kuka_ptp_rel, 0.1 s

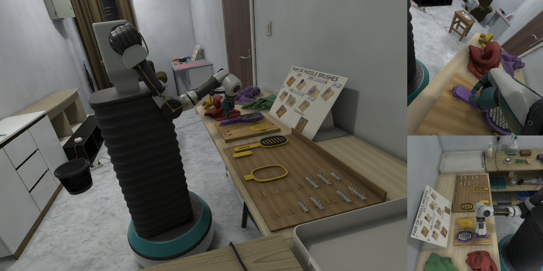R joints 16 -1 96 36 -101 -68, 442 -120 71, 0 0 -100, 19 98 0, 0, tips 15 37 124, 16 57 125, 6 43 73, -10 40 65, -21 39 59. Torso joints 413. Base. Camera -50 -1197 525, 27 86 -42, 92 -36 -14

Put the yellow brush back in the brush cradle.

PTP_REL {A1 0.20, A2 -0.01, A3 0.84, A4 0.12, A5 -0.84, A6 0.62}
